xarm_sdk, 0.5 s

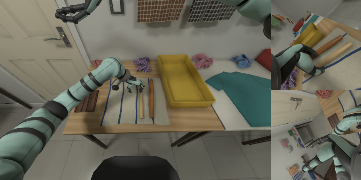R 452 177 513, -22 95 24, 20 28 -94, 81, tips 13 -10 103, 18 89 104, 3 90 105. L 495 0 102, 0 0 -100, -17 99 0, 44, tips 12 -11 104, 18 -67 105, 3 -68 105. Base. Head 0 43. Camera 152 1 542, 62 0 -78, 0 -100 0
right.set_servo_cartesian([452.2, 176.7, 513.5, -75.8, -14.5, 9.7])
right.set_gripper_position(850)
right.move_thumb(12.7, -10.4, 103.3)
right.move_index(17.8, 89.0, 104.3)
right.move_middle(3.4, 89.7, 105.3)
left.set_servo_cartesian([494.5, -0.4, 101.9, -180.0, 0.1, -170.2])
left.set_gripper_position(460)
left.move_thumb(12.3, -11.4, 104.2)
left.move_index(18.2, -67.3, 105.1)
left.move_middle(3.2, -67.9, 105.0)
base.move(0.0, 0.0, 0.0)
head.move(-0.1, 43.0)

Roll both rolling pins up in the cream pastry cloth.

right.set_servo_cartesian([636.8, 76.5, 433.1, 7.2, 80.7, 29.8])
right.move_thumb(12.6, -10.3, 103.3)
left.set_servo_cartesian([494.7, -0.8, 102.0, -180.0, 0.1, -170.2])
left.set_gripper_position(463)
left.move_thumb(12.5, -11.1, 104.1)
left.move_index(18.2, -67.5, 105.1)
left.move_middle(3.3, -68.0, 105.0)
base.move(-0.1, 0.0, 0.0)
